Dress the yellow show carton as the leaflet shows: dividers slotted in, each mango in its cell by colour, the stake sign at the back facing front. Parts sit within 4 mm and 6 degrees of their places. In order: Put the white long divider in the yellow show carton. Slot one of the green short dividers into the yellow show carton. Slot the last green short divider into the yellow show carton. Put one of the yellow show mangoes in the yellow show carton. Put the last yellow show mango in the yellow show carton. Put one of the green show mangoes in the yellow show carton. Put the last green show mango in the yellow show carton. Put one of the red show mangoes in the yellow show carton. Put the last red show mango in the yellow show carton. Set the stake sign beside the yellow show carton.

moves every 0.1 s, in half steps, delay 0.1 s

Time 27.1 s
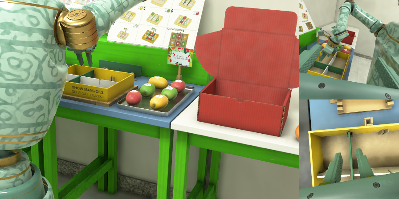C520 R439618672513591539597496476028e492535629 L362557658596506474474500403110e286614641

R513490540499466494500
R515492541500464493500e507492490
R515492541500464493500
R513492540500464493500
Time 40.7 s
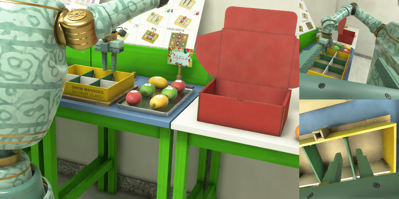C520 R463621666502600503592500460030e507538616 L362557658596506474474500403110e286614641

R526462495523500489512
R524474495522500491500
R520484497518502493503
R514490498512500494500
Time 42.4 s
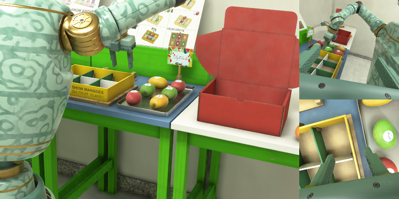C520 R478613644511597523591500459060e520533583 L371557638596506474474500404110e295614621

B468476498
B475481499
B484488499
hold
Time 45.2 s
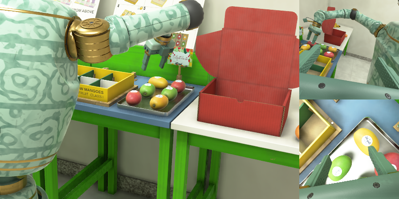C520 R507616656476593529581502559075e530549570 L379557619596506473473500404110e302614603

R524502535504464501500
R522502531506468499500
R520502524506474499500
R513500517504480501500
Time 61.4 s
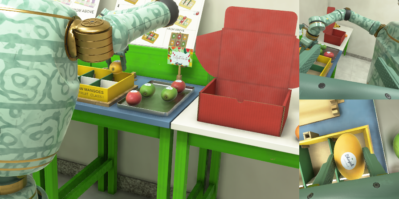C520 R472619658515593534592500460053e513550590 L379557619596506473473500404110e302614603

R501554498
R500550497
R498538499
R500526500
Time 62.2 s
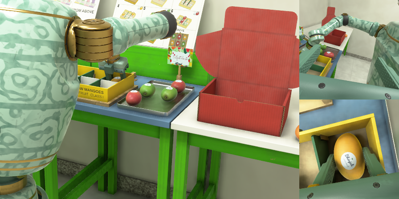C520 R472636658515593534592500460053e512560592 L379557619596506473473500404110e302614603

R500502497500498500506
hold
R500500500
hold
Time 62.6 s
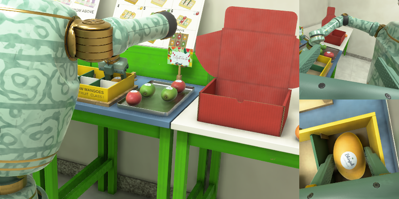C520 R472636658515593535592500461059e512561592 L379557619596506473473500404110e302614603

hold
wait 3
R501486498
R501468498
R498450499
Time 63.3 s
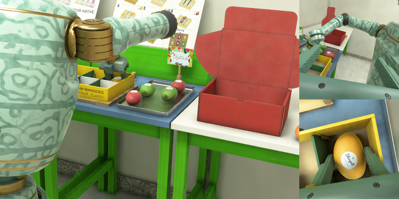C520 R472634658515593535592500461059e512560592 L379557619596506473473500404110e302614603

R502436497500500500503
R521430488500498500500
R541436478500496500506
R562462466501494498500
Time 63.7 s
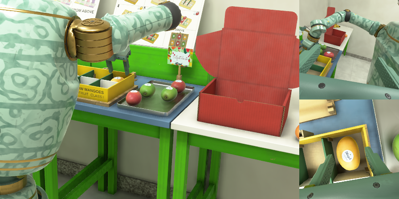C520 R475620657514592535592500462068e515553589 L379557620596506473473500404110e302614603

R578486457501492498506
R584498455501490498500e561498423
R580498457503490500504e552500424
R570500461501492498500e541504433
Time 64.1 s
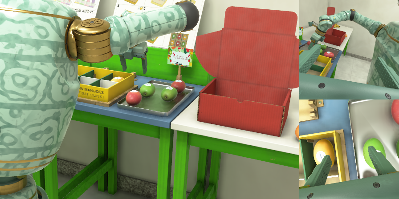C520 R491617647513592538595500468078e527550574 L379557619596506473473500404110e303614603

R558498468501494498500e530506445
R539498476501496498500e520502458
R525500486
R512498494500498500500
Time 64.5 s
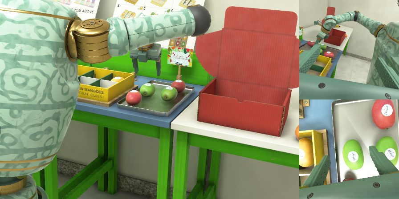C520 R502617641511591539596500473078e534551561 L379557619596506473473500404110e302614603

R504500498500500500503
hold
hold
hold
hold
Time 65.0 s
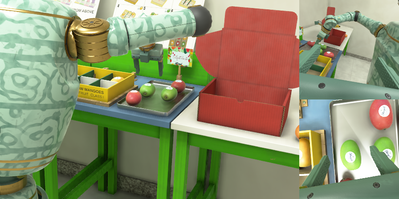C520 R503617641511591539596500473081e535551560 L379557619596506473473500404110e302614603

R497516498500500500496
R495532496500500500492
R495546496
R495552496
R496552495
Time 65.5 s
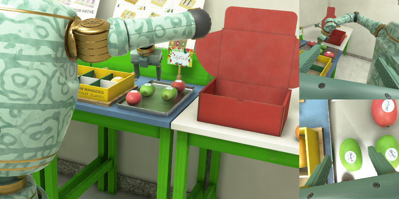C520 R502624641511591539596500473073e535554561 L379557619596506473473500404110e302614603

R500548497
R500540500
R498530499
R498514499
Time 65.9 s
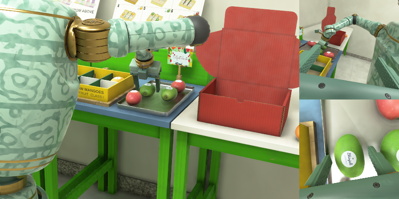C520 R502633640511591539596500473073e534559563 L379557619596506473473500404110e302614603

hold
R500498500
R501498498500500500476
hold
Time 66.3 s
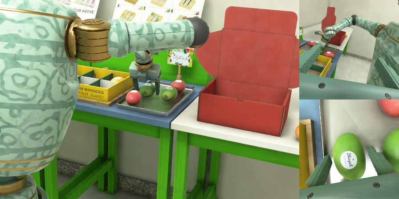C520 R502636640511591539596500473073e534560563 L379557619596506473473500404110e302614603

hold
hold
hold
hold
R500484500500500500495
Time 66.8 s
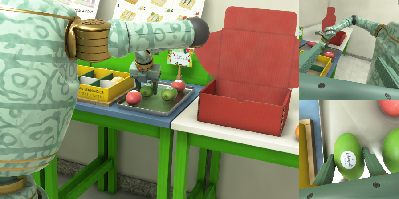C520 R502636640511591539596500473053e534560563 L379557619596506473473500404110e302614603

R498468499
R498446499e503470490
R496430499e500462493
R478422506e494458505
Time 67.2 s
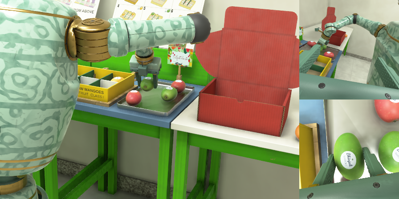C520 R502628640511591539596500473053e535557562 L379557619596506473473500404110e302614603

R459428520500502500500
R434452534502504501500
R416482541502504501500
R411498542500504500500
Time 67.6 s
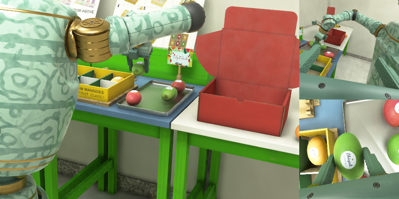C520 R494616644512591539596500471053e531549568 L379557619596506473473500404110e302614603

R408500542500504500500
R408500542500504500500
R410500543502504501500
R411502542503504500500
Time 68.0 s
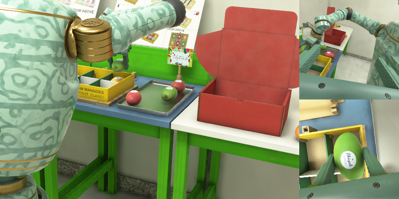C520 R471616655513591538595500467053e518549585 L379557619596506473473500404110e302614603

R411500542503504500500e421498559
R411500542502504501500
R411500542500504500500
R411500542500504500500
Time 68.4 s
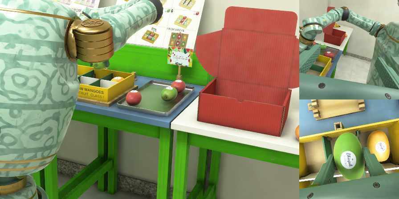C520 R452617665515591538593500464053e500549598 L379557619596506473473500404110e302614603

R413500538502504501500
R424500534502504501500
R439500530
R458498521502502501500
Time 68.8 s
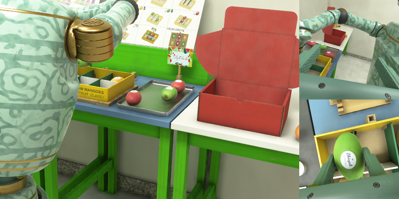C520 R434617674516591537592500461053e481552606 L379557619596506473473500404110e302614603

R473498513
R488498506
hold
hold
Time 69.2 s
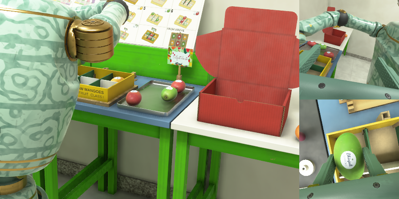C520 R429617676516591538592500460053e472554608 L379557619596506473473500404110e302614603

hold
hold
R503514500
R504532501
R504552501501502498500
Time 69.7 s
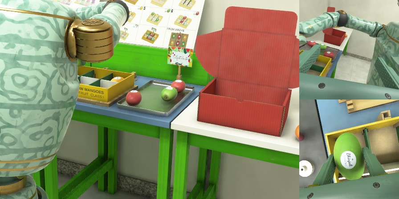C520 R429620676516591538592500460053e473555608 L379557619596506473473500404110e302614603

R503562500
R500554500500500500500
R500540500
R500528497
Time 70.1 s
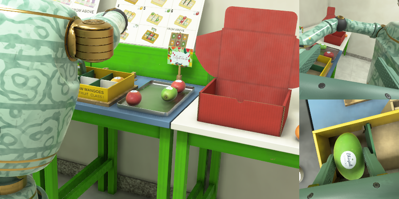C520 R430632677517591537591500460053e471562609 L379557620596506473473500404110e302614603

R500518497
R501508498
R500502500500500500510
R500498500500500500506
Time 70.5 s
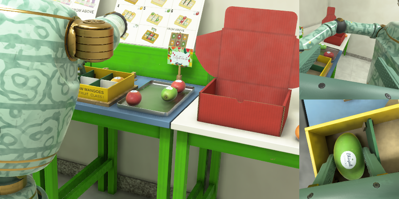C520 R430636677517591538592500460053e471565608 L379557619596506473473500404110e302614603

hold
hold
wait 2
R501482498
R501464498
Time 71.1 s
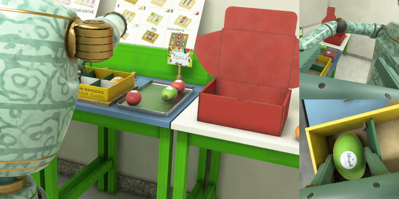C520 R430636677517591537592500460059e471565609 L379557619596506473473500404110e302614603

R500440497
R505426494
R533432482
R564448470500500500504
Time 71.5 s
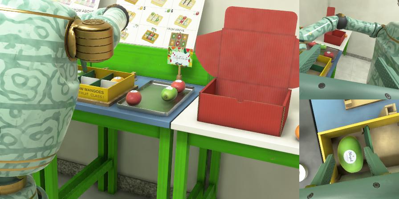C520 R430624676517591538592500460059e473557608 L379557619596506473473500404110e303614603

R585472460
R594492455497500500500
R598500452
R598500452497500500505
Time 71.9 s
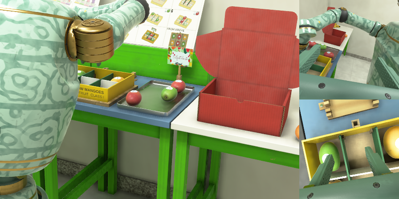C520 R447617668516591538592500460063e492551602 L379557619596506473473500404110e303614603

R598500452
R599500451
R598500450497502500500
R598502452497502500505
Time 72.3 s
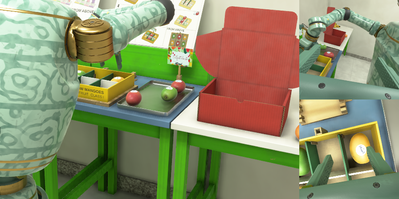C520 R468617658516592537592500460068e512549591 L379557619596506473473500404110e303614603

R598502452
R598500452
R597500451498500499500e551496423
R597500451496500499505e547496418
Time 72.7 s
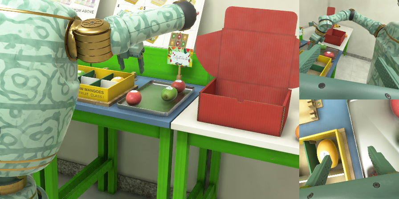C520 R489617647515592536591501459073e527550574 L379557619596506473473500404110e303614603

R597498451
R596502453
R586500459
R570498464
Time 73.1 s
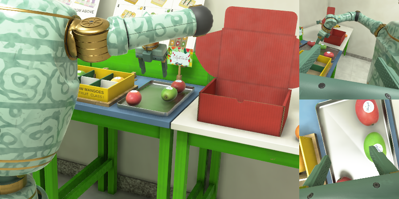C520 R511617637515593535592500460078e536551556 L379557619596506473473500404110e302614602

R549498473
R532500483498502499503
R516500492
hold
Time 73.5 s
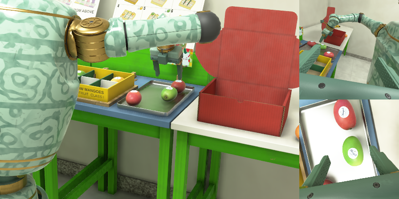C520 R522617631515593534591500459081e539553546 L379557619596506473473500404110e302614603

R500498500500500500500
hold
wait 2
R500514500500500500496
R499532502500500500492
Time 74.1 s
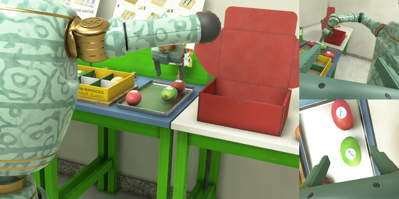C520 R523617631515593534591500459081e540553546 L379557619596506473473500404110e302614603

R499548502500498500500
R499556502
R499554502
R498548499
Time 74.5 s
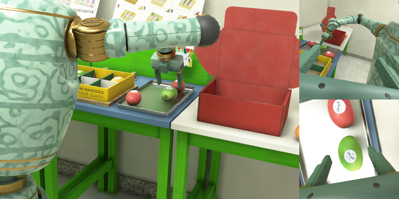C520 R523627631515593534592500460073e539557548 L379557619596506473473500404110e302614603

R498538499e500508507
R500526500
R500514500
hold
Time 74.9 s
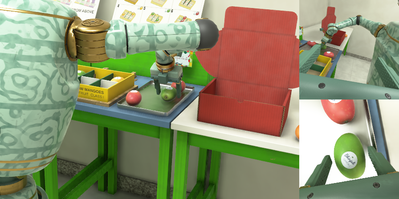C520 R523636631515593534592500460073e539559550 L379557619596506473473500404110e302614603

hold
R500498500500500500476
hold
hold
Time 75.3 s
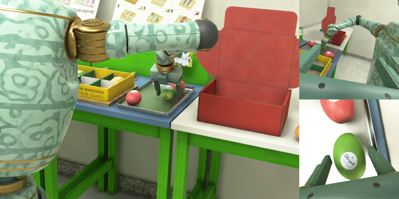C520 R523636631515593534592500460069e539560550 L379557619596506473473500404110e302614603

hold
hold
hold
R498484499500500500495
R498464499
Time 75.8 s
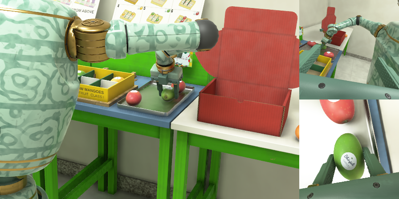C520 R523636631515593534592500460053e539560550 L379557619596506473473500404110e303614603

R500442497
R497428498
R473422500
R447428501
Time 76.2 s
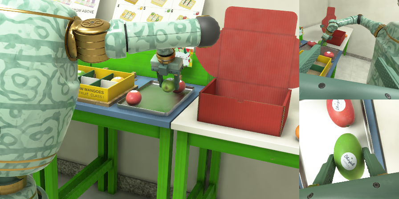C520 R522625631515593534592500460053e539556547 L379557619596506473473500404110e303614603

R423456501e489468529
R404484503
R397498502
R396504501
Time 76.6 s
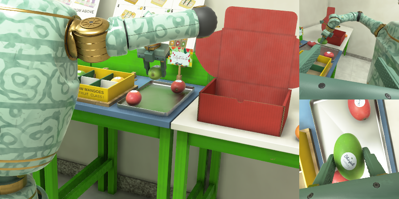C520 R507615632515593534592499460053e537550554 L379557619596506473473500404110e302614603

R396502501
R396500501e460486572
R397502500e455488573
R400502499e453492569
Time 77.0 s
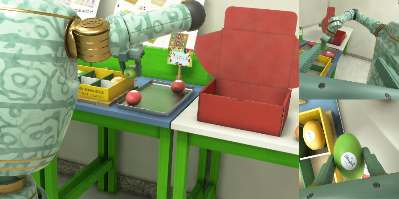C520 R484616632516593534591499460053e530548569 L379557619596506473473500404110e303614603

R411502500500500503500e450498563
R427500499e458496548
R448500500
R467498501
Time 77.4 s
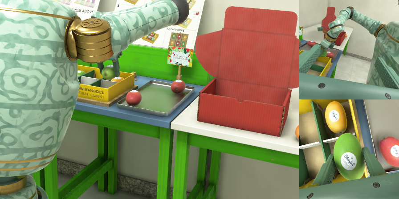C520 R465617632515593534591500459053e519546583 L379557619596506473473500404110e302614603

R484498498
hold
hold
hold
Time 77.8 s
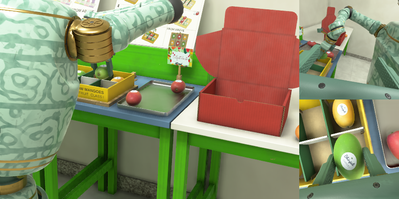C520 R460617632515593534591500459053e516546586 L379557619596506473473500404110e303614603

hold
R500510500
R503524500500498500500
R503540500
R501550498
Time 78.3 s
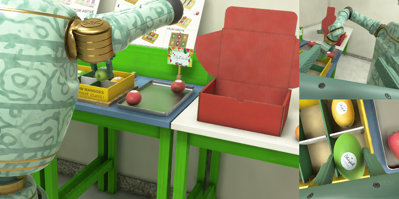C520 R461620633514593534592500460053e516548586 L379557619596506473473500404110e302614603

R501552498
R501550498
R500538497
R500526497
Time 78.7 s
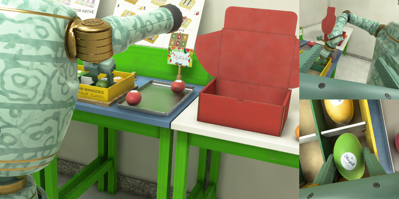C520 R461631633514593534592500460053e516555588 L379557619596506473473500404110e302614603

R498516499
R498512499
R500506500
R501502498500500497510
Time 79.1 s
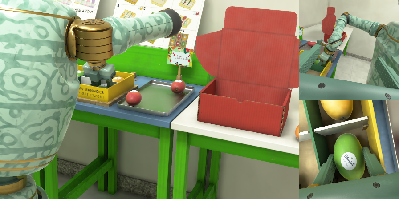C520 R461636632514593534592500460053e515559589 L379557619596506473473500404110e302614603

R501502498498500499506
R503500500500500500500
hold
hold
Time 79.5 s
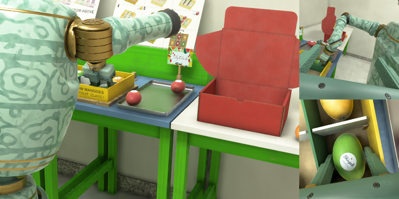C520 R461636632515593533592500461059e515559589 L379557619596506473473500404110e302614603

hold
R498482499
R498462499
R501438498
R506424495500498500506
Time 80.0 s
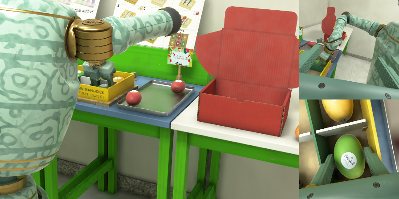C520 R461632632515593534592500460059e515556589 L379557619596506473473500404110e303614603

R536432481497492500500e534454456
R567452469497486500512e558464426
R586476459497482500500
R592492455497480500506
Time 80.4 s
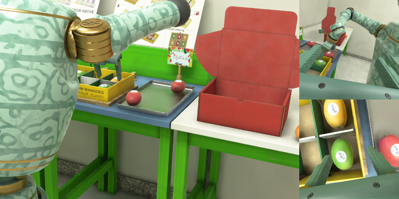C520 R468619629513593534594500466072e523547579 L379557620596506473473500404110e303614603

R585500460497480500500
R572500465497484500500
R553500474496490499500
R533500485497494500500
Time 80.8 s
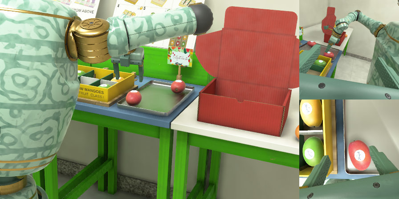C520 R486618620506594534598500480078e536550556 L379557619596506473473500404110e303614603

R515500493
hold
hold
hold
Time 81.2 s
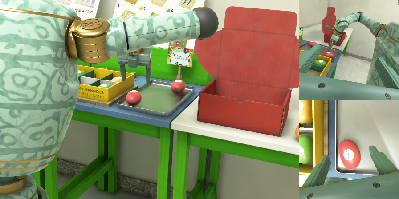C520 R491618618505594533599501483078e538551550 L379557619596506473473500404110e303614603

R501498498
R500506497501498498497
R495522494501492498500
R493538493500490500500
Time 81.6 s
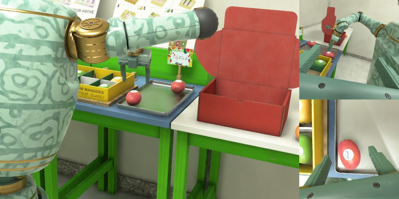C520 R490619618505594533599500484075e538551550 L379557619596506473473500404110e303614603

R495548494500492500500
R496550495501494498500e496516512
R498550496
R498542499500500500497
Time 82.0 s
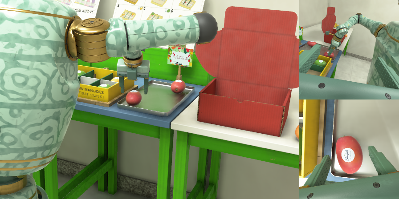C520 R489630617504594533599499490075e538555552 L379557619596506473473500404110e302614603

R500536500
R500522500
hold
hold
